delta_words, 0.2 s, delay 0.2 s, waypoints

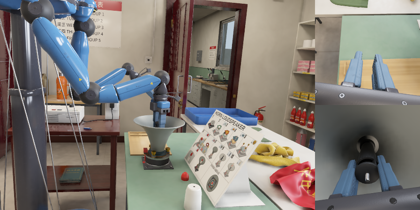R 23 304 1108, 0 100 0, 54 0 -84, 37. L -16 216 1478, 71 70 6, -2 11 -99, 22. Base. Camera 493, 1 18 98, 100 -5 0

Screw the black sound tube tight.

R right 0 cw 2 open 6 L right 0 tipaway 0 B500500500
